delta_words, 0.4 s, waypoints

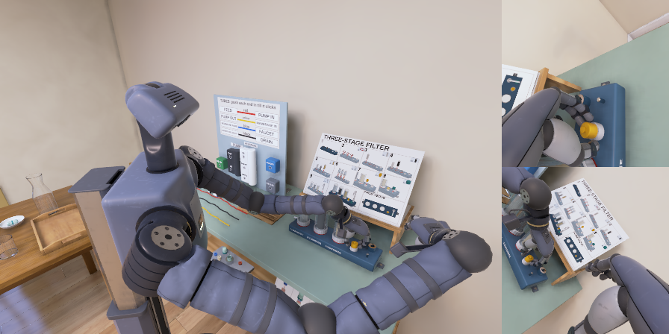R 426 482 516, 25 91 34, 12 -38 92, 96, tips 15 -12 123, 21 106 124, 4 106 125, -13 107 122, -28 104 102. L 375 677 748, 4 97 23, -99 1 12, 28, tips 15 -25 125, 24 -68 125, 6 -68 125, -10 -41 65, -21 -39 59. Base. Camera 742, -1 41 91, 100 3 0

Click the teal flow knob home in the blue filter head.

R right 0 L right 15 up 148 away 10 tipaway 1 cw 5 open 11t500506500i500495500m500494500r500500501l500500500 B500500500
